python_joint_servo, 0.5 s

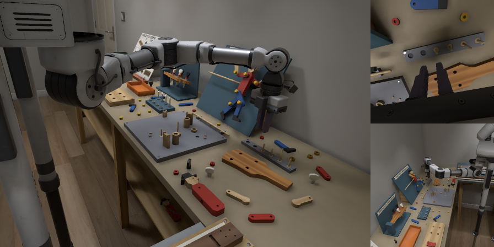R joints -40 95 88 92 85 92 121, 785 -58 99, 0 0 -100, 12 -99 0, 16. Torso joints 635. Base. Camera 222 -591 440, 41 81 -43, 90 -43 5
arm.servo_j([-0.700, 1.657, 1.534, 1.607, 1.483, 1.606, 2.110])
arm.gripper.move(0.016)
torso.move(0.635)
base.move(0.000, 0.000, 0.000)

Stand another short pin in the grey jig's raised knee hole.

arm.servo_j([-0.651, 1.608, 1.588, 1.550, 1.541, 1.549, 2.120])
